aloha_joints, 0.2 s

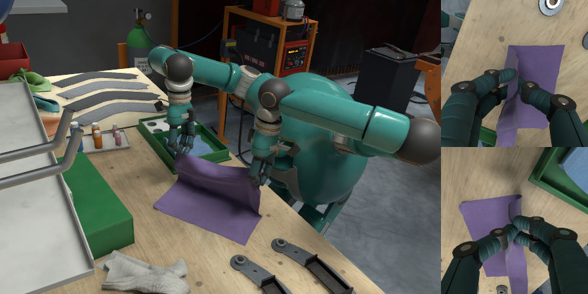R joints 129 50 -69 91 -71 99 50, 495 -38 118, -1 7 -100, -92 -39 -2, 0, tips 0 -4 143, 12 7 145, -12 7 146. L joints 144 81 -89 119 -60 90 90, 411 183 120, 1 -4 -100, 92 39 0, 0, tips 0 4 143, 12 -7 145, -12 -6 145. Torso joints 374. Base. Camera 978 697 654, -56 -66 -51, -79 61 7
[2.510, 1.421, -1.547, 2.083, -1.043, 1.568, 1.578, 0.00, 0.000, 0.004, 0.143, 0.012, -0.007, 0.145, -0.012, -0.006, 0.145, 2.248, 0.869, -1.208, 1.584, -1.236, 1.723, 0.874, 0.00, 0.000, -0.004, 0.143, 0.012, 0.007, 0.145, -0.012, 0.007, 0.146, 0.374, 0.000, 0.000, 0.000]

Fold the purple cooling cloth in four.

[2.474, 1.416, -1.563, 2.038, -1.038, 1.565, 1.559, 0.00, 0.000, -0.003, 0.140, 0.012, 0.000, 0.142, -0.012, 0.001, 0.142, 2.242, 0.814, -1.227, 1.491, -1.245, 1.749, 0.805, 0.00, 0.000, 0.003, 0.140, 0.012, 0.000, 0.142, -0.012, 0.000, 0.142, 0.374, 0.000, 0.000, 0.000]
